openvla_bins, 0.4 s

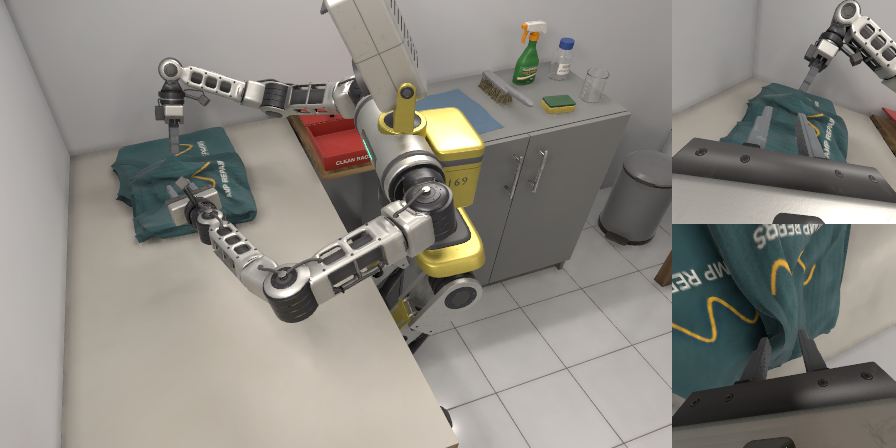R -446 -209 1462, -5 95 30, 35 30 -89, 39. L -377 -88 1279, -55 -45 70, 83 -38 40, 33. Base. Camera 1748, -1 -73 -68

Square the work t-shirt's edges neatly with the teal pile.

117 116 152 108 133 122 91 128 128 128 128 128 128 76 128 128 128
